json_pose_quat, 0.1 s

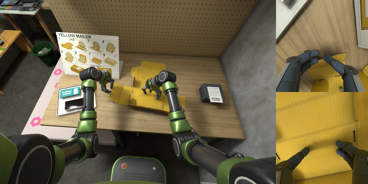R 571 -50 19, 0 0 -100, -28 -96 0, 67, tips 0 -41 145, 12 43 146, -12 44 146. L 580 233 49, -1 -11 -99, 87 -48 5, 12, tips 0 13 144, 12 -16 147, -12 -16 146. Base. Camera 95 8 830, 52 4 -86, 7 -100 0
{"right": {"position": [0.571, -0.050, 0.019], "rotation": [0.001, 0.990, -0.143, 0.002], "gripper": 0.067, "thumb": [0.000, -0.041, 0.145], "index": [0.012, 0.043, 0.146], "middle": [-0.012, 0.044, 0.146]}, "left": {"position": [0.580, 0.233, 0.049], "rotation": [0.047, 0.860, 0.507, -0.032], "gripper": 0.012, "thumb": [0.000, 0.013, 0.144], "index": [0.012, -0.016, 0.147], "middle": [-0.012, -0.016, 0.146]}, "base": [0.000, 0.000, 0.000]}

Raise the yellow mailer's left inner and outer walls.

{"right": {"position": [0.570, -0.049, 0.005], "rotation": [-0.001, 0.990, -0.144, -0.001], "gripper": 0.064, "thumb": [0.000, -0.047, 0.146], "index": [0.012, 0.035, 0.147], "middle": [-0.012, 0.034, 0.147]}, "left": {"position": [0.577, 0.214, 0.059], "rotation": [0.075, 0.858, 0.505, -0.061], "gripper": 0.024, "thumb": [0.000, 0.025, 0.148], "middle": [-0.012, -0.016, 0.147]}}
